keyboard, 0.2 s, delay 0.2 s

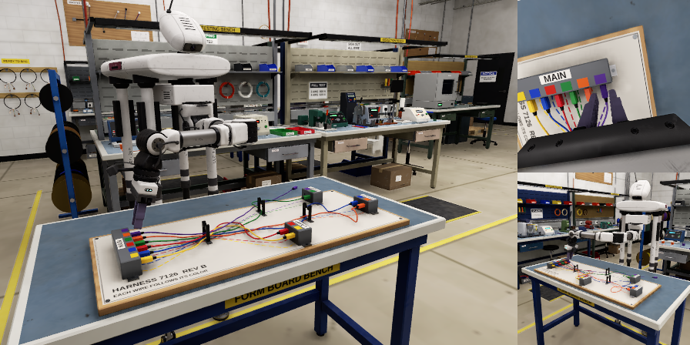R -337 360 864, -23 96 -13, -48 1 88, 21. Base. Camera 437, 0 25 97, 100 1 0

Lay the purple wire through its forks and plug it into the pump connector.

> d28 r14 w31 i1 q1 l2
